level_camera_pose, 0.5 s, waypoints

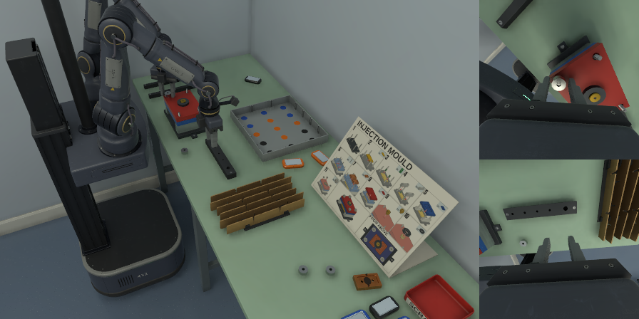R -99 902 1095, 0 100 0, 41 0 -91, 36. L -307 945 1461, 0 100 0, 96 0 -28, 37. Base. Camera 1058, 0 67 74, 100 0 0
R475725524500600500541500409036 L423736615500600500596500472037 B500500500

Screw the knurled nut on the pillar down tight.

L423736615500600500574501568000
